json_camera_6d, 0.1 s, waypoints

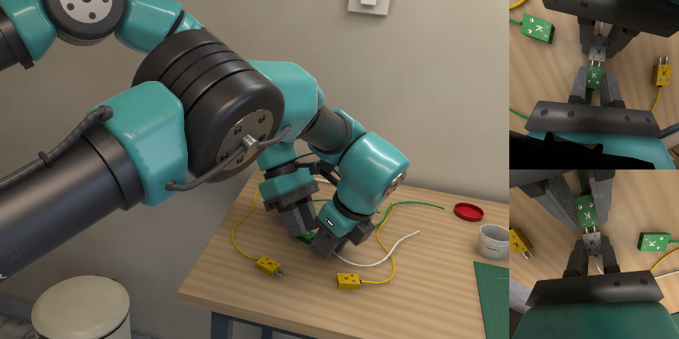R 130 131 888, -28 71 65, 73 -28 62, 24. L 89 105 924, 36 93 0, -73 28 -63, 24. Camera 537, 6 -88 -46
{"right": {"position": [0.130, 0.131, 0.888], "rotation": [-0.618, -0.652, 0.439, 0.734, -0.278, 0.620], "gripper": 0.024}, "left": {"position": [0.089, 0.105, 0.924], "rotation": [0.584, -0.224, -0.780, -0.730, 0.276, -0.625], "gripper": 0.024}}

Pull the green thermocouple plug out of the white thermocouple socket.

{"right": {"position": [0.133, 0.132, 0.885], "rotation": [-0.623, -0.647, 0.439, 0.730, -0.281, 0.622], "gripper": 0.012}, "left": {"position": [0.082, 0.100, 0.932], "rotation": [0.592, -0.222, -0.775, -0.724, 0.275, -0.632], "gripper": 0.012}}
